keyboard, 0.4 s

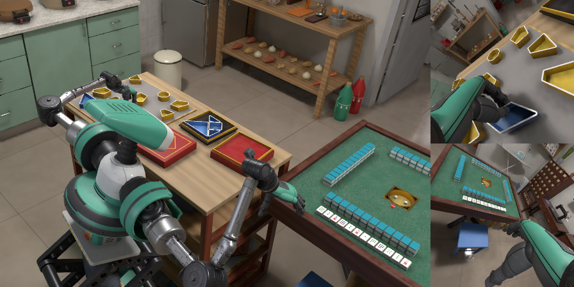R 252 935 967, 0 100 1, 96 0 27, 96, tips 15 -12 123, 21 106 124, 4 106 125, -13 107 122, -28 104 102. L -354 1156 1877, 0 100 0, -62 0 -78, 1, tips 15 -38 125, 24 -53 126, 7 -55 126, -10 -40 66, -21 -39 59. Base. Camera 1194, 4 58 81, 100 -6 0

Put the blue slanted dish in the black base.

L> d37 r45 s3 x1 thumb 1 -13 -6 index -1 5 -2 middle -1 4 -3 ring 0 0 -3 little 0 1 -2
